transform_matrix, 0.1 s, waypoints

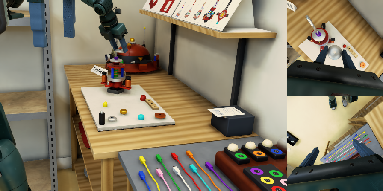R 381 -169 1176, 0 0 -100, 0 100 0, 110. L 291 624 1005, 22 45 -86, 90 -44 0, 45. Base. Camera 659 -739 1273, -18 93 -32, 98 20 4
right matrix: -1.000 0.000 -0.001 0.381 0.000 1.000 0.000 -0.169 0.001 0.000 -1.000 1.176; gripper: 0.110
left matrix: 0.378 0.899 0.222 0.291 0.776 -0.438 0.453 0.624 0.505 0.001 -0.863 1.005; gripper: 0.045
base: 0.000 0.000 0.000

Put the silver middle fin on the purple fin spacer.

right matrix: -1.000 0.000 0.000 0.381 0.000 1.000 0.000 -0.169 0.000 0.000 -1.000 1.176
left matrix: 0.375 0.902 0.215 0.267 0.782 -0.432 0.449 0.652 0.498 0.000 -0.867 1.045; gripper: 0.036
